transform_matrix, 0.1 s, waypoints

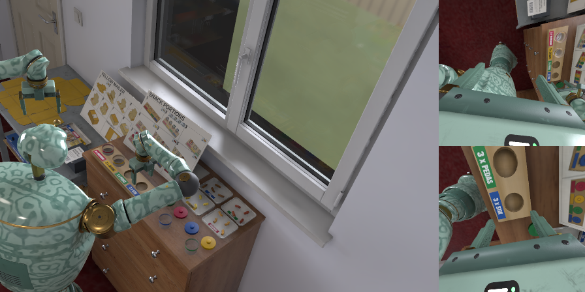R 443 -208 1051, 1 0 -100, 89 -46 0, 76. L 339 175 1331, 0 0 -100, 61 -79 0, 110. Base. Camera -742 -743 2404, 74 15 -65, 32 -93 16
right matrix: 0.465 0.885 0.007 0.443 0.885 -0.465 0.005 -0.208 0.007 0.004 -1.000 1.051; gripper: 0.076
left matrix: 0.792 0.611 -0.002 0.339 0.611 -0.792 -0.004 0.175 -0.004 0.002 -1.000 1.331; gripper: 0.110
base: 0.000 0.000 0.000

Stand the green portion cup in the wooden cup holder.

right matrix: 0.459 0.889 -0.005 0.393 0.889 -0.459 -0.005 -0.293 -0.006 -0.002 -1.000 1.051
left matrix: 0.794 0.608 -0.008 0.340 0.608 -0.794 0.004 0.175 -0.004 -0.008 -1.000 1.331
